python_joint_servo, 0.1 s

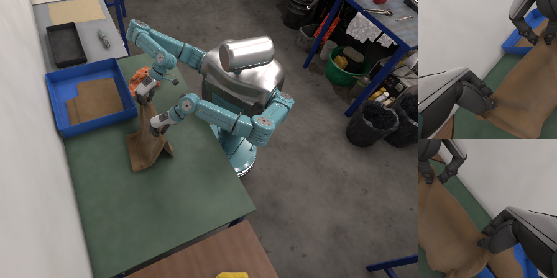R joints 146 63 -98 135 77 -96 86, 479 -268 1012, 12 -6 -99, 94 -30 13, 3, tips 16 31 125, 22 48 125, 7 50 126. L joints 130 7 -91 86 81 -61 47, 568 -113 1012, 12 -7 -99, -76 64 -13, 3, tips 16 -32 125, 21 -49 125, 8 -49 126. Torso joints 150. Base. Camera 1008 355 1977, -48 -25 -84, -57 82 8
right.servo_j([2.548, 1.092, -1.709, 2.364, 1.345, -1.683, 1.494])
right.gripper.move(0.003)
right.move_thumb(0.016, 0.031, 0.125)
right.move_index(0.022, 0.048, 0.125)
right.move_middle(0.007, 0.050, 0.126)
left.servo_j([2.269, 0.115, -1.592, 1.499, 1.414, -1.059, 0.819])
left.gripper.move(0.003)
left.move_thumb(0.016, -0.032, 0.125)
left.move_index(0.021, -0.049, 0.125)
left.move_middle(0.008, -0.049, 0.126)
torso.move(0.150)
base.move(0.000, 0.000, 0.000)

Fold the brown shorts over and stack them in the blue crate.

right.servo_j([2.548, 1.094, -1.709, 2.365, 1.345, -1.683, 1.493])
right.gripper.move(0.000)
right.move_thumb(0.019, 0.066, 0.110)
right.move_index(0.018, 0.026, 0.113)
right.move_middle(0.005, 0.038, 0.119)
left.servo_j([2.268, 0.115, -1.592, 1.497, 1.414, -1.059, 0.815])
left.gripper.move(0.000)
left.move_thumb(0.019, -0.066, 0.109)
left.move_index(0.018, -0.027, 0.113)
left.move_middle(0.005, -0.038, 0.119)
